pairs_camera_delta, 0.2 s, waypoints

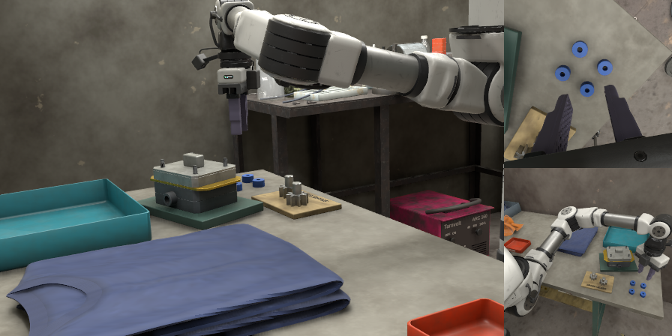R -26 -83 1324, 5 97 23, 25 -23 94, 36. Base. Camera 328, -6 -97 -22

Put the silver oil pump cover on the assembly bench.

position x=-22 y=+2 z=-50 rotation rx=+0.5 ry=+8.3 rz=+1.9 | base forward=+0 left=+0 turn_left=+0.0
